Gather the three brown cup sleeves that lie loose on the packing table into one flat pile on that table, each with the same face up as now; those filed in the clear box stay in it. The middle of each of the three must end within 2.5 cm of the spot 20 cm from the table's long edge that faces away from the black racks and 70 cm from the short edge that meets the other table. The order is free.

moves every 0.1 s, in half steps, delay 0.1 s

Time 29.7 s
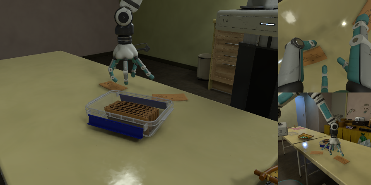C522 R487574473499600500448500415082t500451646i609465633m529540646r471540646l387463629e546427477

R596498451500468498500
R596498451498466498500
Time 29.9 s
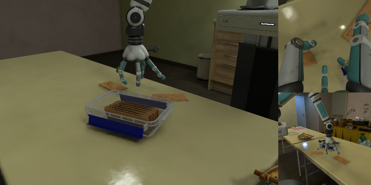C522 R498574467499600500459500409082t500451646i609465633m529540646r471540646l387463629e550423473

R596500451498466500500i504499496
R589504453500468500500
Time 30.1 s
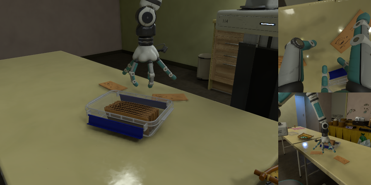C522 R511574460499600500474500403082t500451646i610464632m529540646r471540646l387463629e555418468

R579510458500472498500
R563518468500476498500
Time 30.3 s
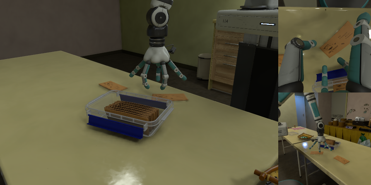C522 R518574456499600500483500401082t500451646i610464631m529540646r471540646l387463629e557418466

R545526479498482500500
R526526489498490500500
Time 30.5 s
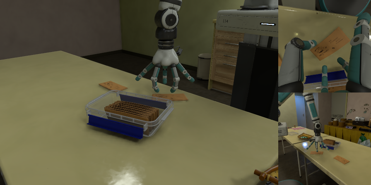C522 R525576452499600500493500400082t500451646i610464631m529540646r471540646l387463629e558417463

R510522496
R504512500500498498500
